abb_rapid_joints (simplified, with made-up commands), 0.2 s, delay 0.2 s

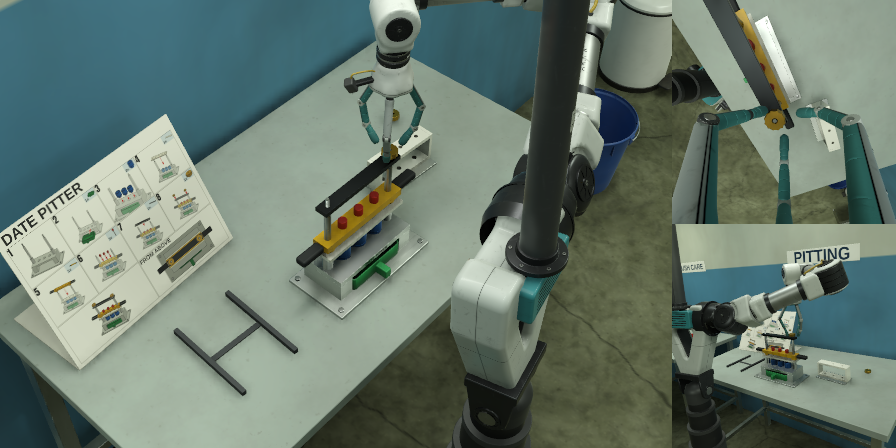R joints -24 111 39 117 -69 90 -74, 394 -307 251, 0 0 -100, 40 -92 0, 48, tips 0 -35 201, 25 14 200, -24 15 199. Torso joints 300. Base. Camera -212 915 1503, 35 -58 -74, -86 -51 0
MoveAbsJ [-23.7,111.1,39.3,117.4,-69.4,89.6,-74.3], v10, fine, tool0;
g_MoveTo 48.3;
Set_thumb [0.0,-34.9,200.5];
Set_index [24.5,13.8,199.6];
Set_middle [-24.5,14.7,199.1];
Set_torso [300.1];
Set_base [0.0,0.0,0.0];

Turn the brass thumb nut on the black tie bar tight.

MoveAbsJ [-25.0,110.9,38.9,112.6,-70.2,89.6,-84.5], v100, fine, tool0;
g_MoveTo 44.6;
Set_thumb [0.0,-28.8,199.7];
Set_index [24.4,13.5,199.5];
Set_middle [-23.8,14.5,199.2];
